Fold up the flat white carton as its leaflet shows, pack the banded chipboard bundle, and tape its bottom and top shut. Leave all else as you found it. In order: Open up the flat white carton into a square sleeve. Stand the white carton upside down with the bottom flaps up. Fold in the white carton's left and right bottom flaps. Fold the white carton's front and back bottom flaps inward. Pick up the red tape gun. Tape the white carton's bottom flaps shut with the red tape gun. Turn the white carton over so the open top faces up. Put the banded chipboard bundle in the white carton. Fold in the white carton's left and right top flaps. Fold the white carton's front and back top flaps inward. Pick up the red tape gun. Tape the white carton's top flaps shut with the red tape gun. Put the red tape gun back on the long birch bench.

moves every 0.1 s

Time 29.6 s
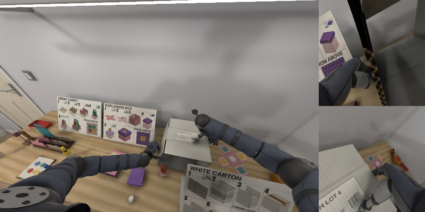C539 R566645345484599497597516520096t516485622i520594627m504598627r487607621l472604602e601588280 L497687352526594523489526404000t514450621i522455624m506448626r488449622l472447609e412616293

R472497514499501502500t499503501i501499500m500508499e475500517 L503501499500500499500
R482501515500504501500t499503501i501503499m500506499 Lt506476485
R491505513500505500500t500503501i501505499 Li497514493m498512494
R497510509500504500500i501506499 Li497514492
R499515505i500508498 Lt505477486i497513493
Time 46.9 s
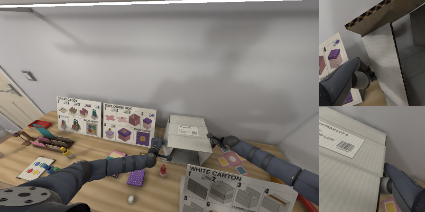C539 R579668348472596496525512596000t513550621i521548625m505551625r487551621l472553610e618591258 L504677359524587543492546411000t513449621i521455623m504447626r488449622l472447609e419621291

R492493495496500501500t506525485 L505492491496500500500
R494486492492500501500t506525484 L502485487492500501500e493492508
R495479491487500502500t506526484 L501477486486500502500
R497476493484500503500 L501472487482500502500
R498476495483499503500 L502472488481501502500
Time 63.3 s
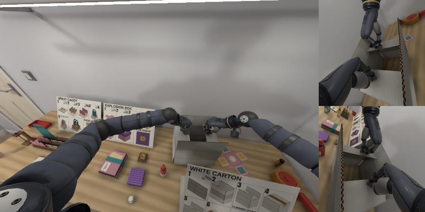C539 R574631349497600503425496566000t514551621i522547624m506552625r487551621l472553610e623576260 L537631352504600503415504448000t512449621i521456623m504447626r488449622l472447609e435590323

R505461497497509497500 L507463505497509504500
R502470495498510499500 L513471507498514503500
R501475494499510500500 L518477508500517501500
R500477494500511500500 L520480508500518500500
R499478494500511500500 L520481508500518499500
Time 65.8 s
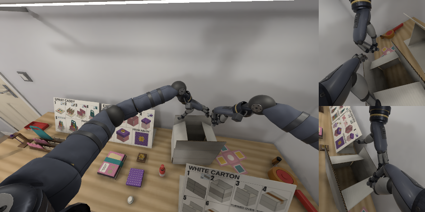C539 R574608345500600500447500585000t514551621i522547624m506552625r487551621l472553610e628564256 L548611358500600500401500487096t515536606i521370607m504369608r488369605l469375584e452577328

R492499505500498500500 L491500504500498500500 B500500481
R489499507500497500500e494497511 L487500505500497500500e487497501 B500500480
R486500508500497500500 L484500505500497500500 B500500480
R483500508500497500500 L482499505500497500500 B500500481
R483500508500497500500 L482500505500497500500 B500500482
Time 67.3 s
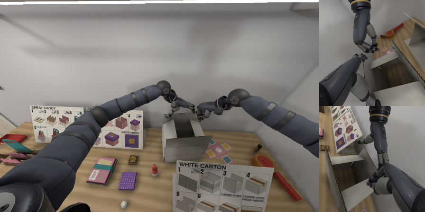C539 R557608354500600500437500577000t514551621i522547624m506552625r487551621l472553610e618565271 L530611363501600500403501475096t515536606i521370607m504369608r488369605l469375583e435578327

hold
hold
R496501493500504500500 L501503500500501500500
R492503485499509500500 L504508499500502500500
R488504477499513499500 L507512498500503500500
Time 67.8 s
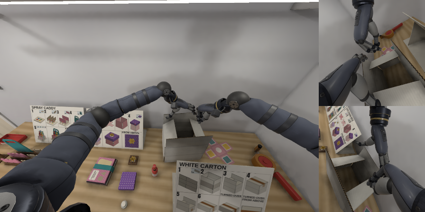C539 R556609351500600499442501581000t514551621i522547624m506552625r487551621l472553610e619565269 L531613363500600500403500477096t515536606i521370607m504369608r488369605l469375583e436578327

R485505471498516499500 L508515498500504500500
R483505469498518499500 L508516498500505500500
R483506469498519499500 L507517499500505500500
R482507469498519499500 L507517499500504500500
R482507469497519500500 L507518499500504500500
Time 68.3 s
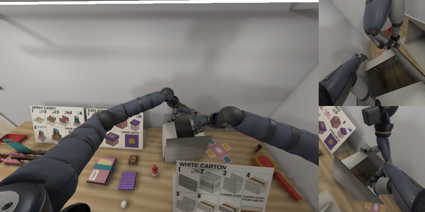C539 R546612333501600496475504597000t514551621i522547624m506552625r487551621l472553610e621565267 L535622363500600500401500485096t515536606i521370607m504369608r488369605l469375583e440582326

R484507472497518500500e491501510 L506518499500504500500
R486507478497516499500 L505519499500504500500
R491505489496509499500 L504521500
R496505498495503499500 L503524500
R499505503494500500500 L502525500
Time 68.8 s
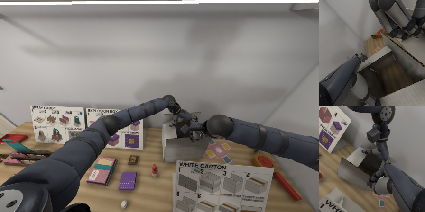C539 R541615325501599490493510599000t514551621i522547624m506552625r487551621l472553610e617566272 L538633362500600499401500490096t515536606i521370607m504369608r488369605l469375583e444588325

R499505505494500500500 L501525499
R499505505495500500500 L501524500
R499504505496500500500 L500524500
R500504505496500500500 L499522499
R500503505497500499500 L499518499m500502502
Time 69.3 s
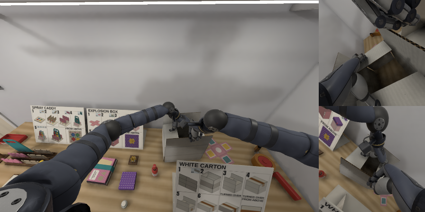C539 R541618328501598480494520598000t514551621i522547624m506552625r487551621l472553610e615567275 L539644363501600500401501490096t514537605i521370606m504368607r488369605l469375583e446593323

L499514500t501499501m500503502
R501501502 Li501501501m500503503
Lt502499502
Lm499504503
Li500499500
Lm499505503
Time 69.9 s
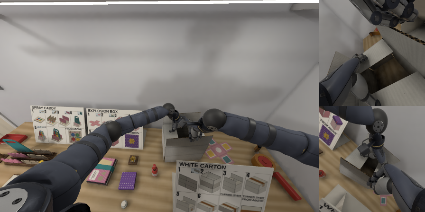C539 R541618328502598479494521598000t514551621i522547624m506552625r487551621l472553610e614567276 L538646362500600500400500490096t514537606i522371607m504368607r488369605l469375583e446594322

R500503504
R500506507
R499507509 Lt502499501m500506503
R499508510 Lm500506503
R499508510
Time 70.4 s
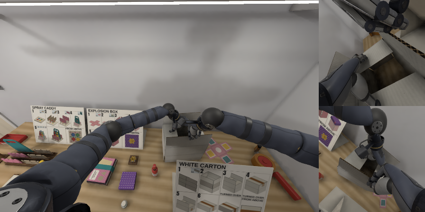C539 R541619331502598480494520598000t514550621i522547624m506551625r487551621l472553610e612568277 L538646363501600500400501490096t514536606i522370607m504369608r488369605l469375583e447594322

R500508510
R500508510
R500508510
R500508510 Lt503499501m500505503
R500508511
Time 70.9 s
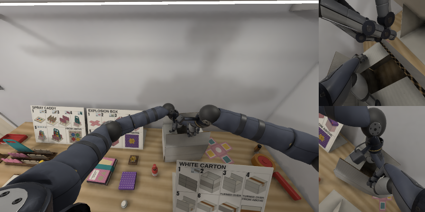C539 R540620337502598480494520598000t514550621i522547624m506551625r487551621l472553610e610568280 L539646363501600500400501490096t514536606i522370607m504369608r488369605l469375583e447594322

R500509511
R500509510
R500508509
R500508509 Lm500505503
hold
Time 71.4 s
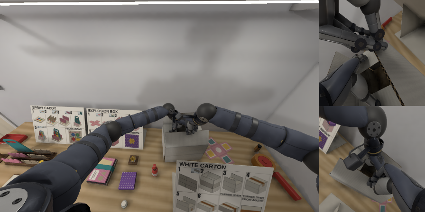C539 R540622341502598480494520598000t514550621i522547624m506551625r487551621l472553610e608569281 L539646363501600500400501490096t515536606i522370607m504369608r488369605l469375583e447594322

R501505503
hold
hold
R501505501503500501500
R501507502507500501500
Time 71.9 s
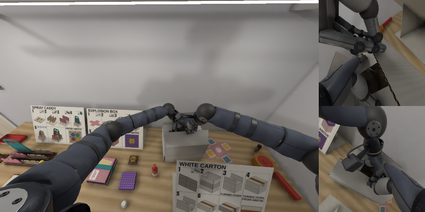C539 R540623342501598482493518598000t514550621i522547624m506551625r487551621l472553610e608570281 L539646363501600500400501490096t515536606i522370607m504370608r488369605l469375583e447594322

R501510502512500501500 Lm501505502
R501512503515500501500
R502513502517500501500
R502514502517500501500
R502516501517501502500 Lm500504502
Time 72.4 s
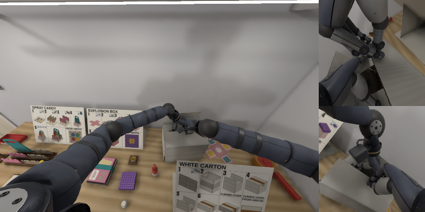C539 R540626344500600508493492599000t514550621i522547624m507552625r487551621l472553610e613577274 L539646363501600500400501490096t515537606i522370607m505371608r488369605l469375583e447594322

R501518500517501502500
R501521499516500501500e504523484
R500521499514500501500 Lm500503502
R500521498510500501500
R500519498506500501500 Lm500502502
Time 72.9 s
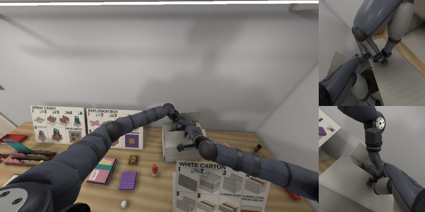C539 R540634345498592538494462592000t514551621i522547624m506552625r487551621l472553610e614588267 L538646363501600500400501490096t515537606i522370607m504371608r488369605l469375583e446594322

R501513499
Lm499502502
hold
Lt501499500
L499502501m499501501
L499493501e497493504
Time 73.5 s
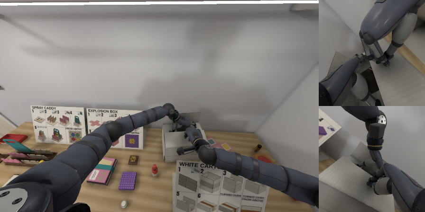C539 R540636345497591541494459591000t514551621i522547624m507552625r487551621l472553610e614590265 L539646362501600500400501490096t515536606i522370607m504371609r488369605l469375583e447594322

L499481501
R500505501 L499465502m499501500
L500453504500500501500t499500500m500499499
R501506500 L499450510t499501500
R501508501498500500500 L499453518m501498499
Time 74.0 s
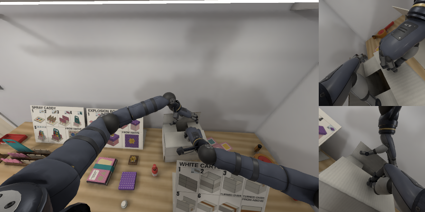C539 R540637345497591541494459591000t514551621i522547624m507552625r487551621l472553610e614591265 L538627364499600500401499490096t516536606i522370607m504371609r488369605l469375583e445584326

R500511502496500500500 L499465529
R500512502495500500500 L499478539
R501513501495500500500 L498496541
R501512500495500500500 L498511536
R501509499496500500500 L499523520
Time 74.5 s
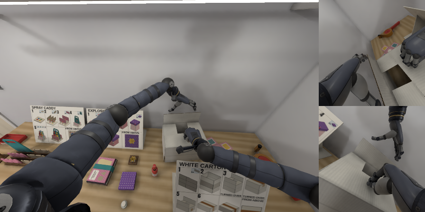C539 R540640345498594535494465593000t514551621i522547624m507552625r487551621l472553610e613590266 L537617381499600499400499490096t515537606i522370607m504369608r488369605l469375583e457576328

R501509499 L500529506
R501510499 L500527501
R501510499497500500500 L500519501
L500510501
L501504501
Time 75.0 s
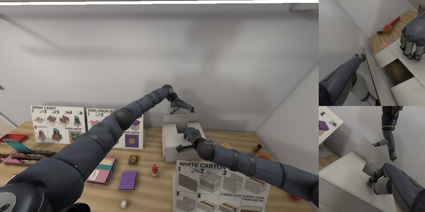C539 R540640346498594533493467594000t514551621i522547624m507552625r487551621l472553610e613590267 L536629384499600500401499490096t515537606i521370607m504369608r488369605l469375583e460580327

Li500501500
hold
hold
hold
L500501502
Li500499499
L501501502i500499500
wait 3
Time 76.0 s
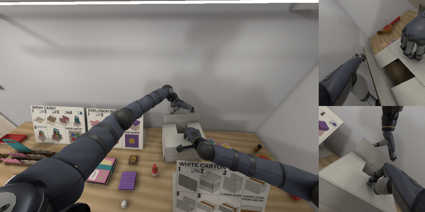C539 R540640346498594533493467594000t514551621i522547624m507552625r487551621l472553610e613590267 L537630384499600500401499490096t515537606i521370607m504369608r488369605l469375583e460580327

L500501499
L501501495e491500501
L501502488
L502503481
L502508474i501501500
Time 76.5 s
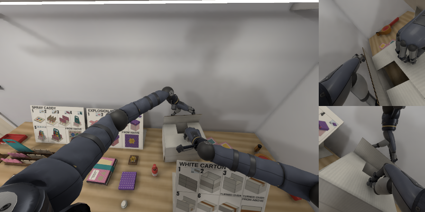C539 R540640346498594533493467594000t514551621i522547624m507552625r487551621l472553610e613590267 L537630379499600500401499489096t515537606i519370607m504369608r488369605l469375583e455582327

L503514470
L503521471i504501500
L502527475t503500500
L502530481t503500500i505502501
L501529487t504500500i506502502
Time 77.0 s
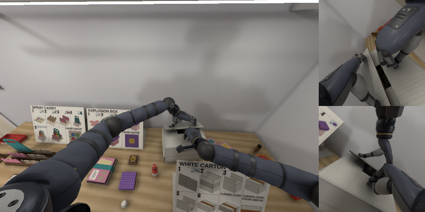C539 R540640345498594533493467594000t514551621i522546624m506552625r487551621l472553610e613590267 L538640366500600500401500489096t513537606i519369605m504369608r488369605l469375583e447590325

L500523492i506502503
L500517496t504499501i504502503
L500511499m502502501
hold
Lt501499501m502503502
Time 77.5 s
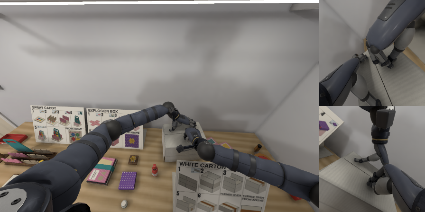C539 R540640346498594533493467594000t514551621i522547624m506552625r487551621l472553610e613590267 L538645364500600500401501489096t517537606i524371608m503368607r488369605l469375583e447593323

L500505501i500501500
R501509500 L500503502t500499501i499501500m502504502
R501502497e501497500 L500494504m502504503
R501493494499501500500e505493499 L499482508i499501500
R502478490e509488497 L496466512t499499501i498501501m501504503
